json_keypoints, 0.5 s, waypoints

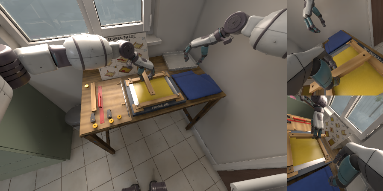R 728 -400 224, -1 0 -100, 68 74 -1, 50, tips 22 23 153, 30 93 155, 6 93 154. L 712 -98 118, -1 0 -100, -16 99 0, 24, tips 22 -36 153, 29 -80 154, 6 -80 154. Base. Head -8 54. Camera 185 -10 641, 59 -8 -80, -13 -99 0
{"right": {"points": [729.2, -399.9, 344.1, 704.7, -426.1, 224.4, 752.0, -374.6, 223.9], "thumb": [21.7, 22.6, 153.4], "index": [29.6, 92.9, 154.8], "middle": [6.0, 93.0, 154.4]}, "left": {"points": [712.8, -98.3, 237.9, 708.4, -76.5, 117.9, 715.6, -119.8, 117.8], "thumb": [21.6, -35.9, 152.5], "index": [29.4, -80.0, 154.0], "middle": [6.2, -80.4, 153.8]}, "base": [0.0, 0.0, 0.000], "head": [-0.134, 0.935]}

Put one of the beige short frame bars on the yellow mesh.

{"right": {"points": [728.8, -400.1, 343.8, 704.2, -426.3, 224.1, 751.7, -374.7, 223.6], "index": [29.6, 93.0, 154.8], "middle": [6.0, 93.6, 154.5]}, "left": {"points": [715.3, -278.7, 222.2, 712.8, -264.8, 102.2, 717.6, -293.3, 102.2], "thumb": [24.4, -64.1, 142.9], "index": [29.1, -60.2, 147.1], "middle": [6.6, -69.8, 149.9]}, "base": [0.0, 0.1, 0.000], "head": [-0.133, 0.935]}
